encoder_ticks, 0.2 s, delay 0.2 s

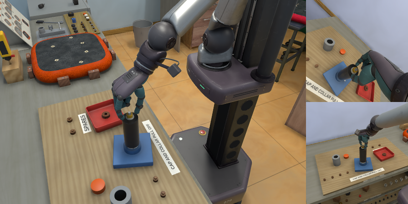R joints -81 20 -58 112 15 20 7, 482 228 974, 3 0 -100, 98 19 2, 19, tips 15 23 124, 15 71 126, 6 44 72, -10 41 63, -21 39 58. Torso joints 618. Camera 596 759 1478, -25 -72 -65, -94 34 0
1123,2275,1385,3327,2214,2276,2128,19,15,23,124,15,71,126,6,44,72,-10,41,63,-21,39,58,618

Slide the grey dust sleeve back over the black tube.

1073,2257,1332,3286,2176,2339,2160,46,16,5,125,15,89,126,6,44,75,-10,40,65,-21,39,59,618
